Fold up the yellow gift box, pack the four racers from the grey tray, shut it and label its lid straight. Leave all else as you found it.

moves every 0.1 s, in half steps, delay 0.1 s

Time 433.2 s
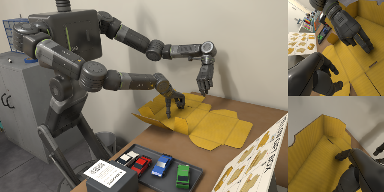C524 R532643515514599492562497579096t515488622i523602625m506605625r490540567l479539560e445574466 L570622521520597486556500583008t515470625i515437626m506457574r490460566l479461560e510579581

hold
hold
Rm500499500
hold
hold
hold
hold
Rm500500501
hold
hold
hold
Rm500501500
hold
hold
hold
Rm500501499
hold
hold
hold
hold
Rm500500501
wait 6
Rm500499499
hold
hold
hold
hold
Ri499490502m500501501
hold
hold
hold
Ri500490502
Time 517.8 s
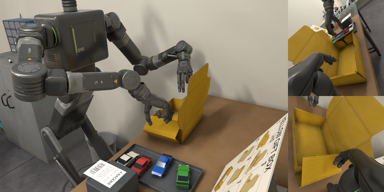C524 R506617448502600499597498522048t515515624i524578625m506579625r490541566l479540559e413556410 L541615525504597476516523596096t515512623i524394624m506394625r490460566l479460559e490605597

R464504441502544501500 L499500534494460503500
R464506441502544501500 L499500534492460502500
R464508437502544501500 L500498532495460502500
R466510433501544503500 L499498534495460502500
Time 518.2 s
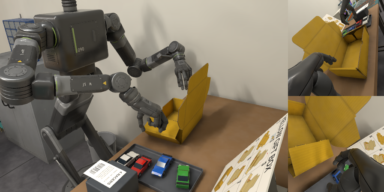C524 R500618436501600500600499493048t515515624i524578625m506579625r490541566l479540559e404557408 L542615531510596473490528595096t515512623i524394624m506394625r490460566l479460559e480609601

R465514430499544502500 L500498532495460502500
R466516426500544500500 L499500534495458502500
R466518426500544500500e468502496 L502498533495458502500
R467520424500544500500 L500498532495460502500
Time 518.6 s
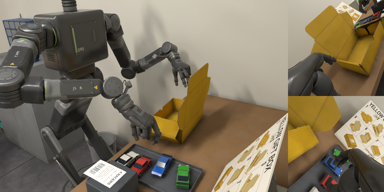C524 R494621425500600500595500469048t515515624i524578625m506579625r490541566l479540559e397559407 L542615537515595473468531590096t515512623i524394624m506394625r490460566l479460559e470612603

R471516436500538500500 L500498532494460503500e446516482
R482512458 L500500532494460503500e447516475
R494502485 L501500530495464502500
R500500500497500501500
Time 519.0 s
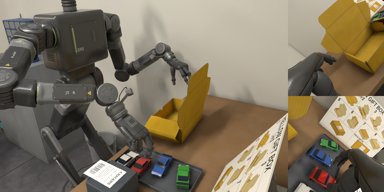C524 R489624412500600501585500447048t515515624i524578625m506579625r490541566l479540559e392559407 L543615544521594474442534574096t515512623i524394624m506394625r490460566l479460559e459615600

L501500507500492500500
R501498503 L502498501
hold
L500498500
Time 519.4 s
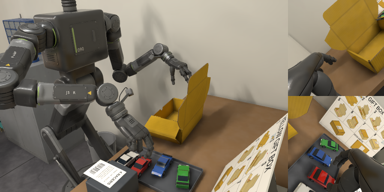C524 R489624412500600500585500447048t515515624i524578625m506579625r490541566l479540559e393559407 L543615545522594475437534570096t515512623i524394624m506394625r490460566l479460559e456616599

hold
hold
R501500503 L502500501
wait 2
R502498501
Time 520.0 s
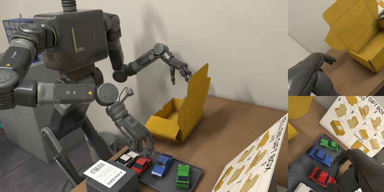C524 R489624413500600500585500447048t515515624i524578625m506579625r490541566l479540559e393559407 L543615545523594475438534570096t515512623i524394624m506394625r490460566l479460559e456616599

hold
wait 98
R499498502501498498500t500499500i500501500m500501500 L499498497500502500500
R502496513499486493500 L496498479504516500500
R504494525498472487500 L492500457507530499500
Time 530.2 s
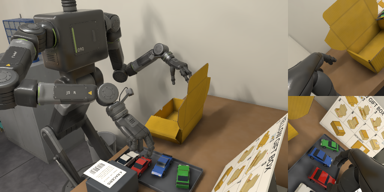C524 R489624413501600500585499448049t515515624i524579625m506579625r490541566l479540559e393559407 L543615545522594475438534571096t515512623i524394624m506394625r490460566l479460559e456616599

R504492534495464484500 L491500442510540499500
R504492534496460482500 L491500438513542498500
R506492535497460480500 L490500440513544498500
R507492533497460480500 L490500440512544500500e562488487
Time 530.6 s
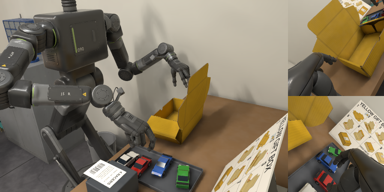C524 R491623419511599499594489469050t515514624i524579625m506579625r490541566l479540559e389559407 L541615534517596477459528587096t515512623i524394624m506394625r490460566l479460559e466614600

R506492535496460482500 L490500440510542499500
R505492532496462482500 L490500440510542499500
R507492533496460482500 L491500438513542498500
R507492533496460482500e498480495 L490500440512542500500
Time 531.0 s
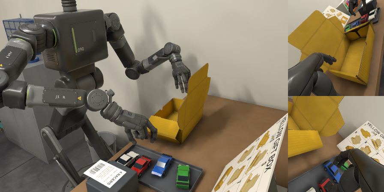C524 R492622425522598500597478492050t515514624i524579625m506579625r490541566l479540559e385559406 L540616524512597479481523596096t515512623i524394624m506394625r490460566l479460559e478612597

R507492533496460482500e508472493 L490500440512542500500
R506492535497460480500e517458491 L488500439510544499500
R506494535497460480500e531442490 L488498439510544499500
R506494535497462480500e555426492 L488498439510542499500
